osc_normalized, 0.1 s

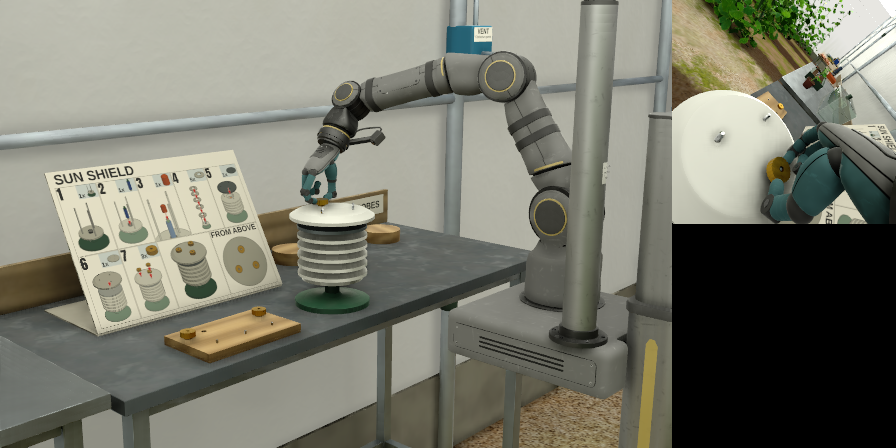R 470 205 1025, 0 -1 -100, -1 100 -1, 12, tips 14 21 90, 15 54 91, 6 37 61. Base. Camera -686 1350 1355, 68 -70 -22, -72 -70 0

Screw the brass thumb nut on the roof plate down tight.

[0.000, -0.007, -0.001, -0.001, 0.002, -0.334, 1.00, 0.002, 0.006, 0.000, 0.001, -0.006, 0.002, 0.000, 0.000, 0.000, 0.000, 0.000, 0.000]
